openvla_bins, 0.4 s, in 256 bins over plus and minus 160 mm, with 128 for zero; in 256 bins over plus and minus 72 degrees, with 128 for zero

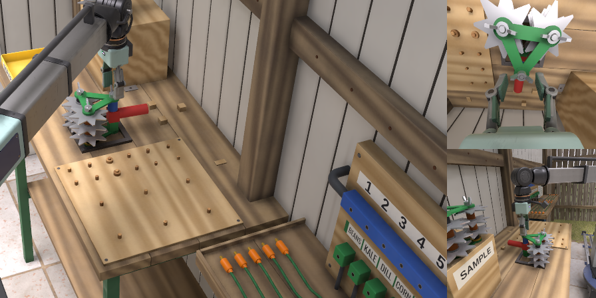R -282 -156 1902, -9 78 62, -55 -56 62, 51. Base. Camera 1184, 10 -78 -62

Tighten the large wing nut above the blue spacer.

128 128 128 130 110 114 32 128 128 128
